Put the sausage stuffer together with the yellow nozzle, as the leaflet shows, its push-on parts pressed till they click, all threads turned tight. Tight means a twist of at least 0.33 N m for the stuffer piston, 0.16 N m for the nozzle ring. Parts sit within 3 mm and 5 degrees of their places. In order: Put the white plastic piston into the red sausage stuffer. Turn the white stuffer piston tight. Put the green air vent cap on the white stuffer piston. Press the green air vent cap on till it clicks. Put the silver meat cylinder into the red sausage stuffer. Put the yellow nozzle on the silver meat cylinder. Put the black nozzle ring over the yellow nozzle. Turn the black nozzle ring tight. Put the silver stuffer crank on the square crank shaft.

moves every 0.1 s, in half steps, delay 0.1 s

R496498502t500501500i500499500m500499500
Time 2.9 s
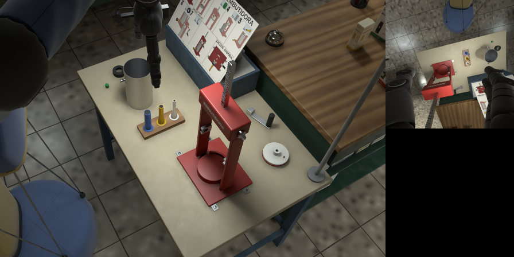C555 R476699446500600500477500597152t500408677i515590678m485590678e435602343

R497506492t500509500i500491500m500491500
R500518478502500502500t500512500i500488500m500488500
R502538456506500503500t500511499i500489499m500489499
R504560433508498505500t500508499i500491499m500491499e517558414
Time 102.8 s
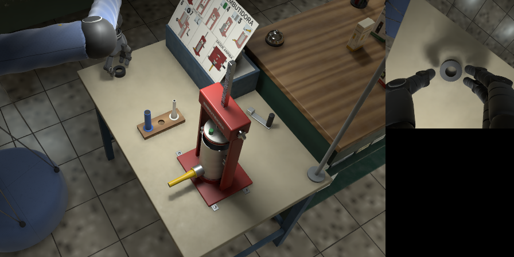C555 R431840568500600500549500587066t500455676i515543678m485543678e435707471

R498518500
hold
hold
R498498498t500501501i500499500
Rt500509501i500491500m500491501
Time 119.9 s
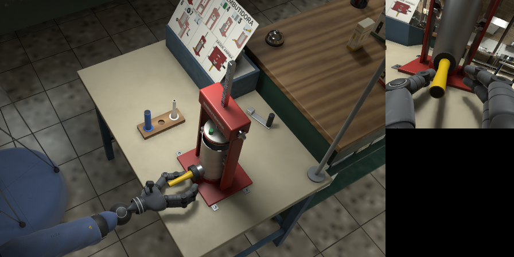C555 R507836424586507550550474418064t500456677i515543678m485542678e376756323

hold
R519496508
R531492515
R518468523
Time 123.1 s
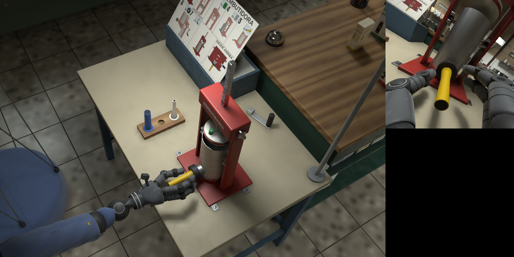C555 R506832427586502551544447427064t500456676i515543678m485542678e377756324

R528502524481500488500
R520496516490500495500
hold
hold
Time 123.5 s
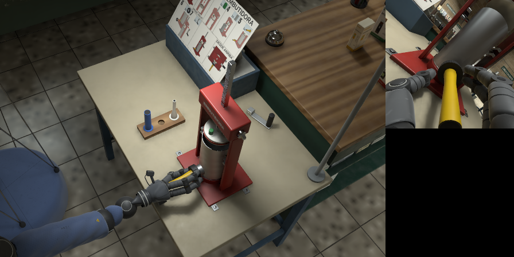C555 R511834431586500551538433436064t500456676i515543678m485542678e382759330

hold
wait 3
R498496500
hold
hold
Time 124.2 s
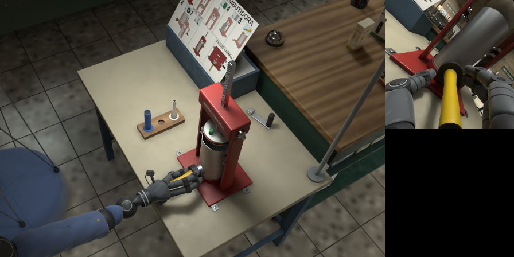C555 R511834431586500551538433436064t500456676i515543678m485542678e382759330

hold
Rt500508500i500492500m500492500
Rt500512500i500488500m500488500
Rt500512500i500488500m500488500
Rt500501500i500493500m500493500
Rt500506498i500496499m500498499
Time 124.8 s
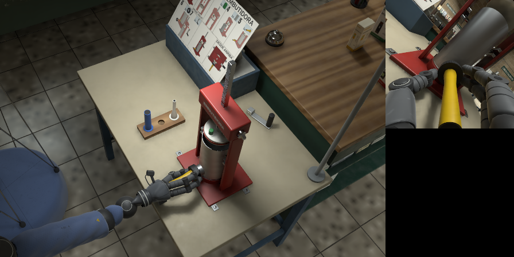C555 R511834431586500551538433436050t500463677i515536679m485535678e382759330

Rt500513496i500492497m500493498
Rt500519495i500488497m500490497
Ri500488497m500489497
Rt500518495i500486497m500488497
hold
R498496504504500502500
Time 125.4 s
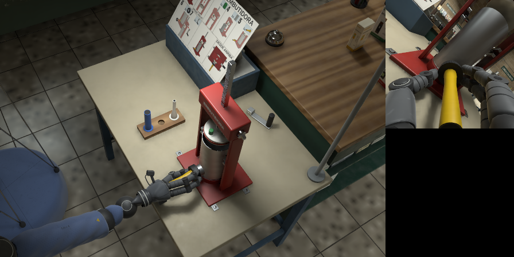C555 R511834431586500551538433436049t500464676i515535678m485534678e382759330

R501496508511500507500e507504507
R503496508523500516500e503506506
R503496508540500525500e494514503
R503494508551500532500e490518501
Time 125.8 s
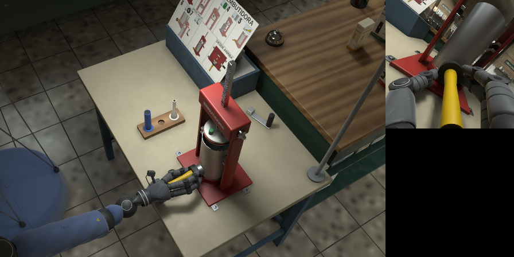C555 R511834431586500551543446428049t500464676i515535678m485534678e382759330

R503494508553500535500e490518499
R505494508555500535500e490520501
R505492506557500535500e490518501
R502494504545500528500
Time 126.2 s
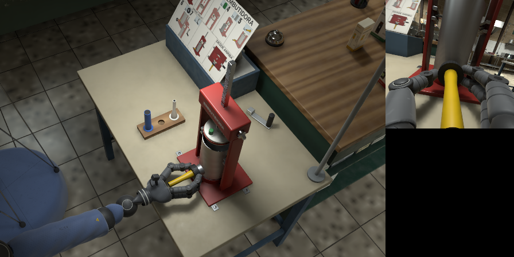C555 R511833432586500550550490414048t500465676i515535678m485535678e380763329

R502498504521500514500
Rt500517496i500489498m500485497
hold
R502502504504498504500
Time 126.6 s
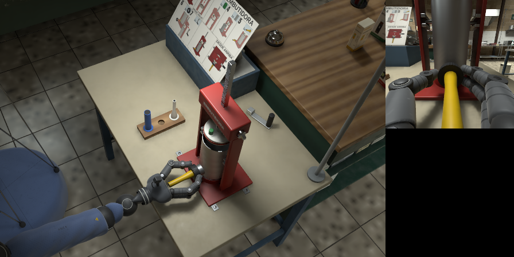C555 R511833432587500550550505414048t500464676i515534678m485536678e378764329

R502502504
hold
Rt500509498i500495499m500492499
Rt500501500i500500501m500499500
Rt500499500i500502500m500501500
Rt500498500i500503500m500503500
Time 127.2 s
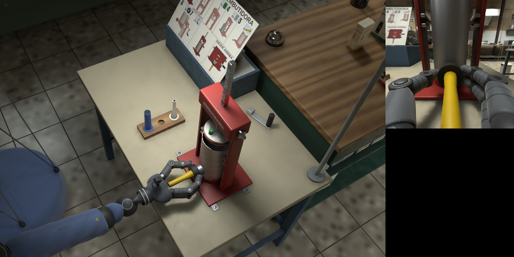C555 R512833432586500550550506414050t500463676i515534678m485536678e378764329

Rt500497500i500503500m500504500
Rt500494500i500507500m500507500
Rt500493500i500508500m500504500
Rt500496500i500506500m500503500
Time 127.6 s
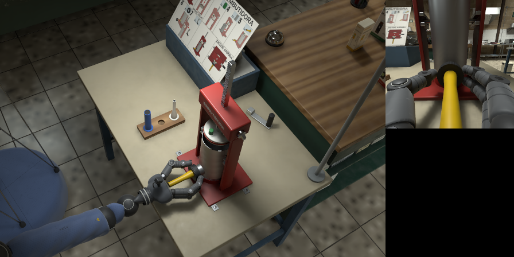C555 R512833433586500551551508414058t500459676i515538678m485541678e379764329

Ri500502500
hold
hold
hold
R490496497
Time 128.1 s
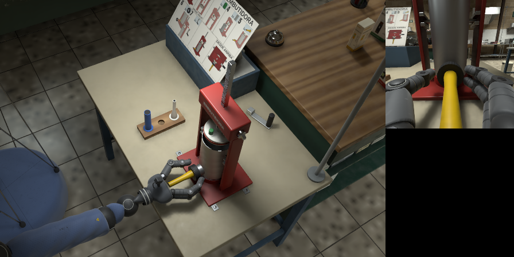C555 R512833433586500551551508414066t500455676i515544678m485543678e378764329

R475496488
R453498472493500495500
R430496458485500489500e458484462
R415494447477500486500e452474454
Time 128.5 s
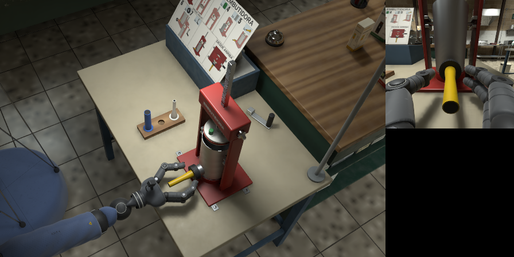C555 R504834428586500550550503414066t500455676i515544678m485543678e374763325

R407494442470500481500e445470451
R414486439472498480500e441468451
R432470436478498484500e439462451
R456448434485498489500e444450453
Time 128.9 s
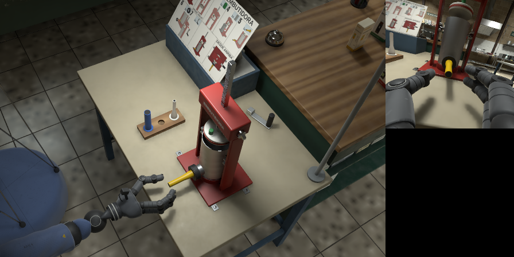C555 R485831415586501550549480415066t500455676i515544678m485543678e361756315

R486424433e448442456
R510410437498500498500e454438462
R527406441e463440469
R535410441
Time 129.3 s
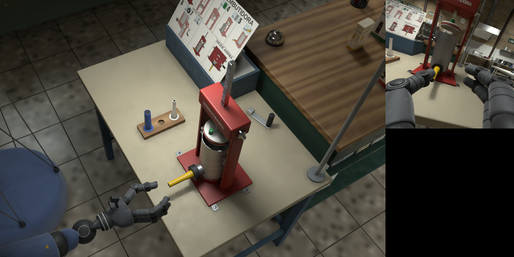C555 R483815400587500550548474417066t500455676i515544678m485543678e349743305

R537420441
R531436445
R521458460
R512476477
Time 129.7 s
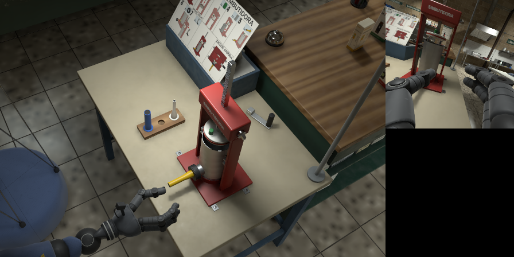C555 R490800387586500550549474417066t500455676i515544678m485543678e342733300

hold
hold
hold
hold
B500499501
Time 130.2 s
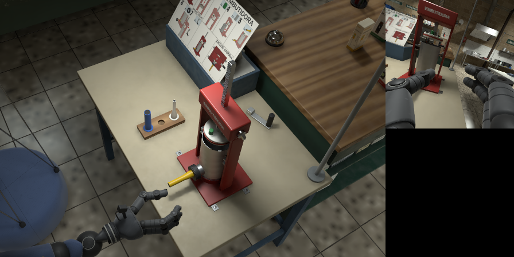C555 R491798385586500550549474417066t500455676i515544678m485543678e340731300

B502496503
B503493504
B504490506
B506487508
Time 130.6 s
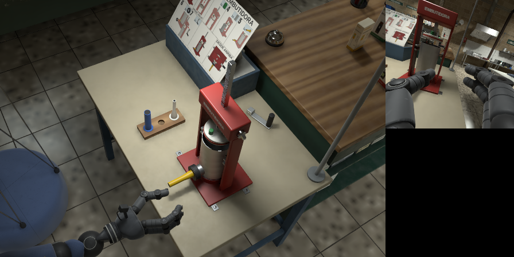C555 R492798385586500551549474417066t500455676i515544678m485543678e342732298

R498496500 B507484509
B508481511
B509478513
B510476515
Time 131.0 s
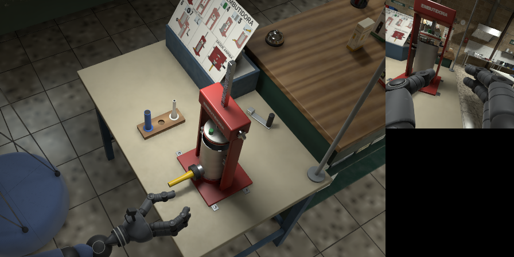C555 R498798384585500553552474418066t500455676i515544678m485543678e351732293

B511474516
B512471517
B514469519
B515467521
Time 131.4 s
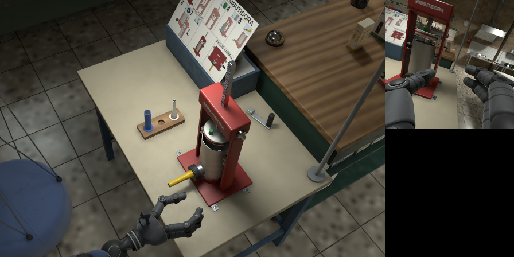C555 R508798383582500557555474421066t500455676i515544678m485543678e365732285

B515464522
B516463522
B517461523
B518459525
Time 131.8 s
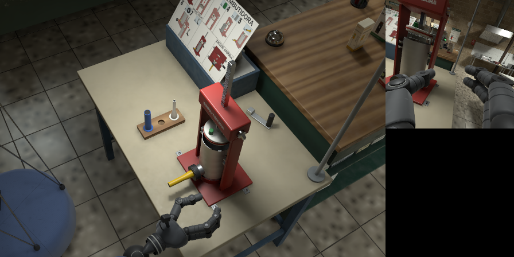C555 R522798383578500563561474425066t500455676i515544678m485543678e386732276

B518458526
B519457526
B519456527
B520455528
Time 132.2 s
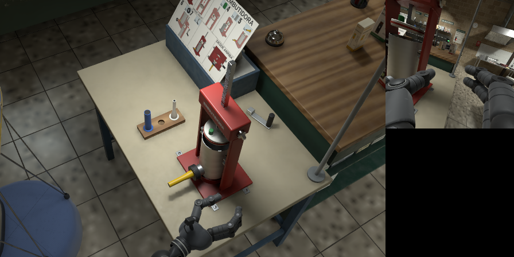C555 R538798384573500569566474430066t500455676i515544678m485543678e411732266

B521454528
B520454528
B520453528
B521453529
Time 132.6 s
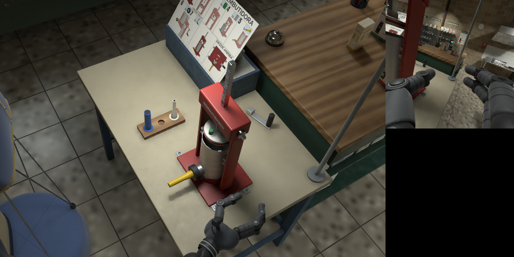C555 R556798386566500575572474436066t500455676i515544678m485543678e440732258

B521454529
B520454528
B520453528
B520455527
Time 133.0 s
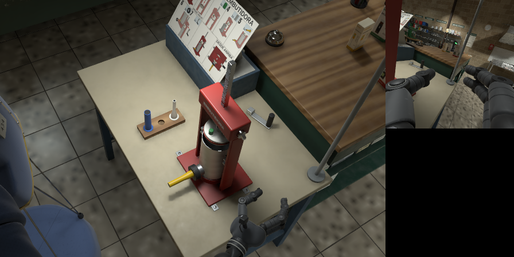C555 R574798391559500580578474443066t500455676i515544678m485543678e469732252

B520455527
B519456527
B519457526
B518459525
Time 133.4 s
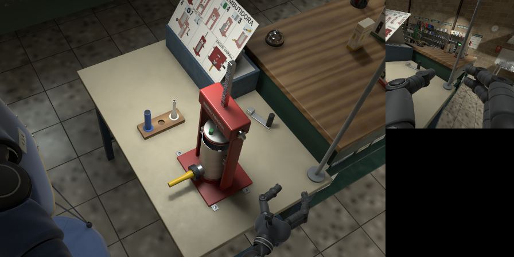C555 R590798396552500585582474450066t500455676i515544678m485543678e498731249

B517461524
B517462523
B516464522
B515466521
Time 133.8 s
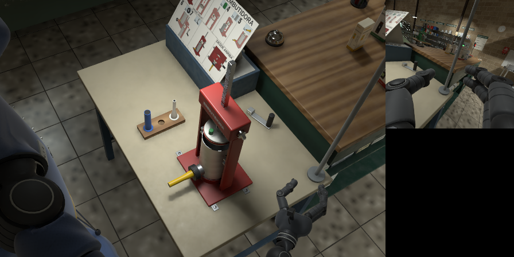C555 R605798402546500589586474456066t500455676i515544678m485543678e524731248

B514468520
B513470518
B511473516
B511474516
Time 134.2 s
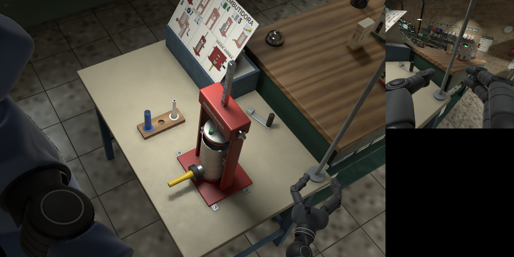C555 R616798407540500592588474461066t500455676i515544678m485543678e545731249

B510477514
B508480512
B507483510
B506486509
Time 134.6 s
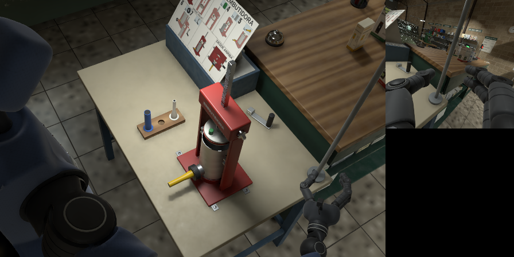C555 R624799412536500593590474465066t500455676i515544678m485543678e559731251

B505488507
B504491505
B502495503
hold
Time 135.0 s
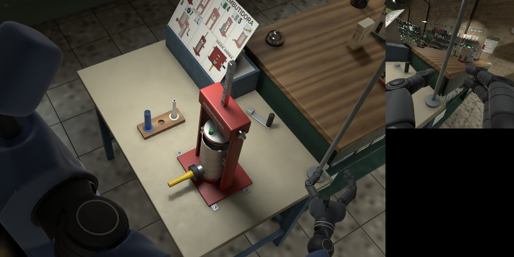C555 R628798414534500594591474467066t500455676i515544678m485543678e567731251

hold
hold
hold
R485500509492500499500
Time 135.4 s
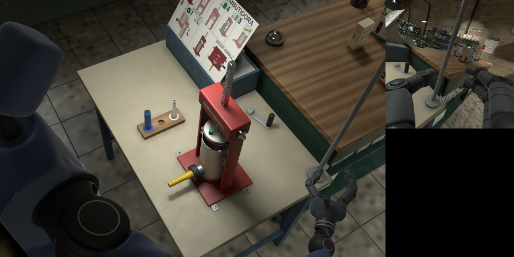C555 R628798414534500594591474467066t500455676i515544678m485543678e568731251

R470504523484500495500
R450506543471498492500
R433510562457496492500
R428512577447494491500e525466536
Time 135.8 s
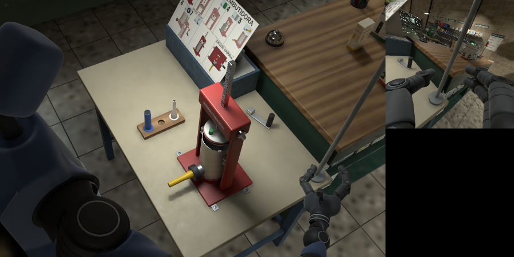C555 R622800420534511594590467471066t500455676i515544678m485543678e568730252

R433512586443490491500
R442508595443488491500
R450508597443486493500e557458623
R460504590447486495500
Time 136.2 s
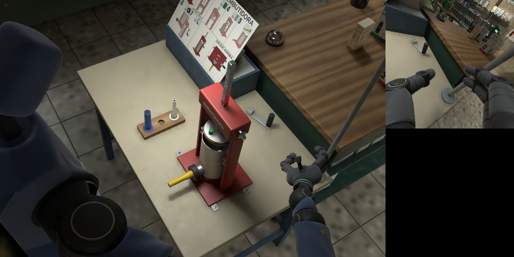C555 R608804439530545584589454493066t500455676i515543678m485543678e576723265

R467502583453486496500
R469502581458486498500
R471504579460488498500
R471506577462488499500
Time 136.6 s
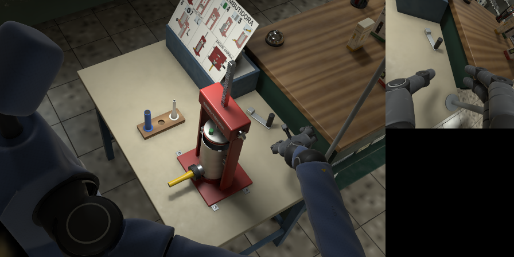C555 R602807457523570567586453519066t500455676i515543678m485543678e588714295

R471508579464486501500
R471510579466486501500
R469512579466486501500e490466663
R465512579468486501500e481472666
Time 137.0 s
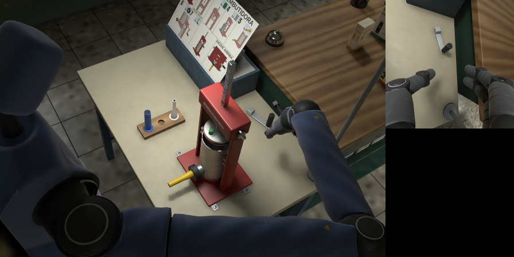C555 R597810474517586549583461540066t500455676i515543678m485543678e591707328

R463516580468486503500e470482663
R463518578470486505500e462486656
R461520578472486502500e451492655
R458520574474486502500e443502652
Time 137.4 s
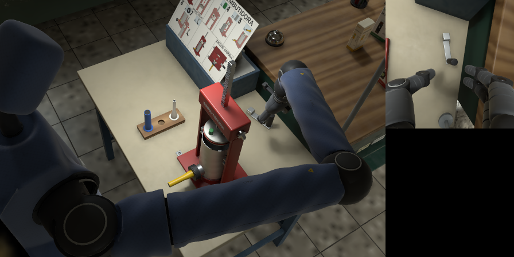C555 R590814491509595529579475557066t500455676i515543678m485543678e586702363

R456522572474486504500e436508644
R456524568476488504500e428512639
R454526566478488504500
R461518556482490504500
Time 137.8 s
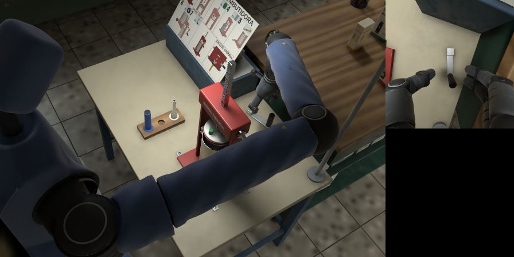C555 R582820507503599511573491568066t500455676i515543678m485543678e574702395

R469510541486492501500
R482508522
R491502507498498500500
hold
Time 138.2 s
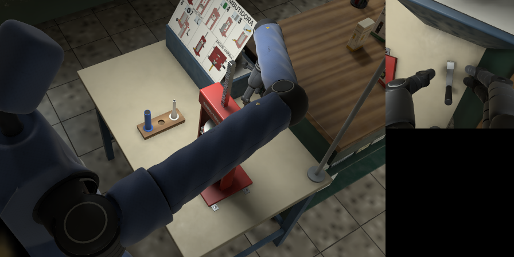C555 R576824517500600500569500573066t500455676i515543678m485543678e562705413

hold
R496498502500500498500
hold
R498504500t500505500i500495500m500495500
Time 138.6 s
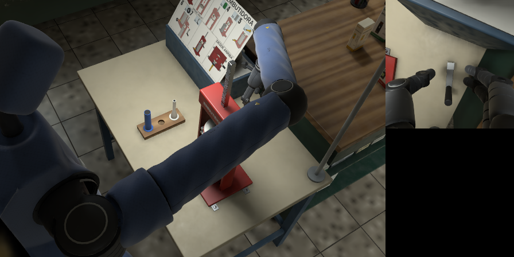C555 R575824517500600500568500573066t500455676i515543678m485543678e561705414

R500532498t500512500i500488500m500488500
R502560498t500512500i500488500
R500566498t500501500i500499500m500499500e487544517
R500558500500500498500t500509498i500493499m500493499
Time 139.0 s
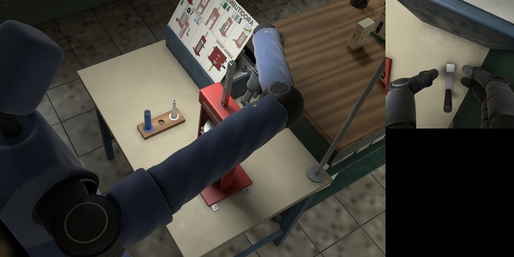C555 R576831517500600500568500573048t500465676i515534678m485535678e561710415

R498548500t500503500i500497500m500496500
R498538498t500509498i500492499m500493499
R500518498t500517495i500486497m500486497
Rt500503500i500497500m500498500
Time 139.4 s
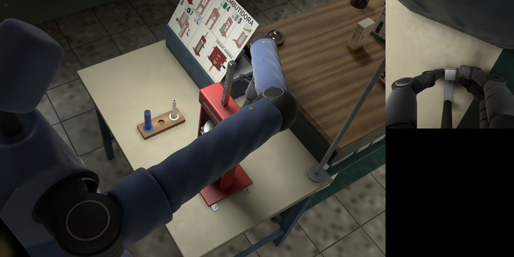C555 R576843517500600499568500573037t500470676i515530678m485530677e559717417

Rt500494502i500504501m500503501
Rt500489503i500507501m500507502
R496498500t500500502i500498501m500498501
Rt500503501i500496501m500496501
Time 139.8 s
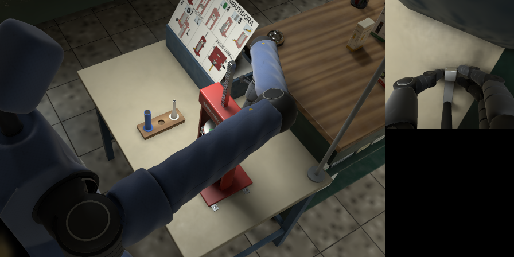C555 R577844517501600500568500573035t500471676i515528678m485528677e559718417

R494498499t500505500i500496500
Rt500506500i500495500m500495500
Rt500506500i500494500m500494500
Rt500505500m500494500
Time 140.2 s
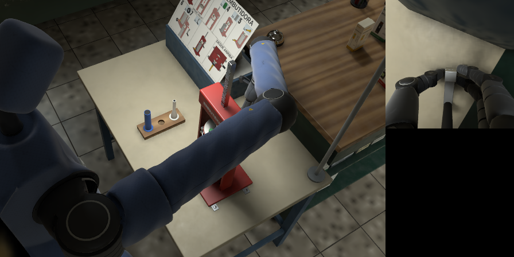C555 R576844517501600500568500573027t500475677i515525678m485524678e559718416

Rt500501499i500499499m500499499
Rt500513495i500491496m500490496
R498492500t500524489i500482493m500482492
R498472500t500531485i500477491m500476490
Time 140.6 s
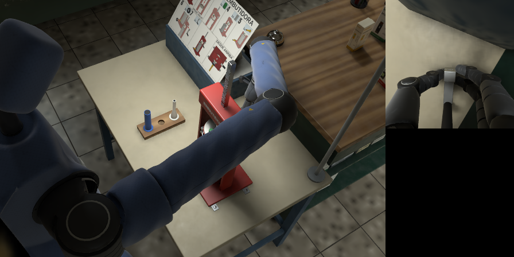C555 R576844517501600500568500573021t500478676i515521678m485522678e559718416

R498450498t500529486
R498430498i500477491
R498424498500500500500
R498452500
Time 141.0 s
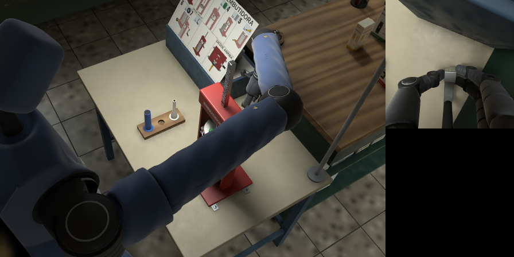C555 R576832516501600500568499573019t500480676i515521677m485521678e561712414

R496484500
R496500500
Re491496513
hold
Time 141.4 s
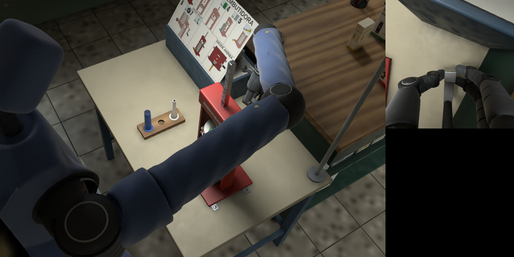C555 R576829517500600500568500573019t500480676i515521677m485521678e562709414

hold
R499488484504500502500
R501478468508502505500
R505468447513504509500e563482414
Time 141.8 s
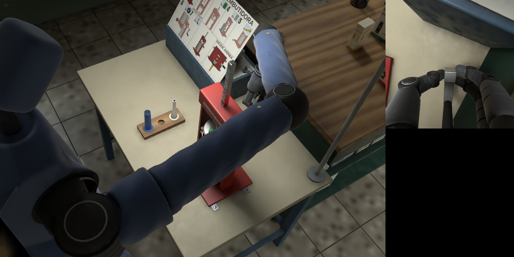C555 R576828514499600502568499573019t500480676i515521677m485521678e563707411

R506462433517504511500e571478389
R506458427517504513500
R503460425517504515500
R506456427519504514500
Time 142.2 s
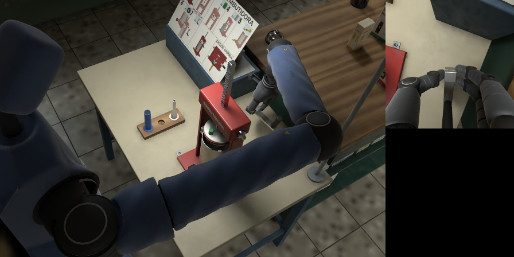C555 R576820500492598515571495571019t500480676i515521677m485521678e578703387

R505460423520504516500e554512357
R507460417520504516500e543514356
R507460415520504516500e537518350
R505460415522504518500e523522353
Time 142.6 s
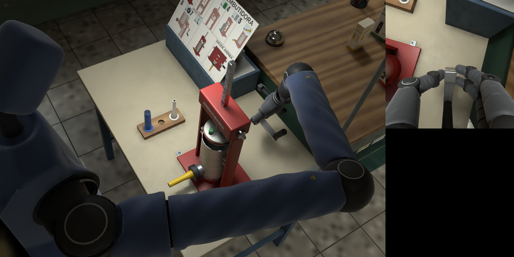C555 R577812483483594531574491567019t500480676i515521677m485521678e588704355

R504462413522504518500e519524348
R504460411522504518500e507524349
R502462411522504520500
R502458409522504520500
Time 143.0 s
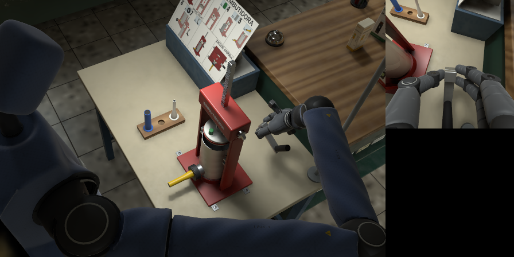C555 R577804464474584547577489563019t500480676i515521677m485521678e591708321

R500456404524504520500
R496456404526502522500e469526348
R491456402526502524500e457524351
R487452401528504526500e449524350
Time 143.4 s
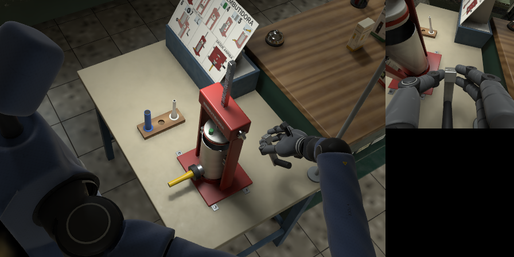C555 R576794444464569563581489558019t500480676i515521677m485521678e586713288

R479450399528504526500e443522356
R473446402531502527500e438516367
R464444407531502527500e431508376
R454444410531502527500e430504386
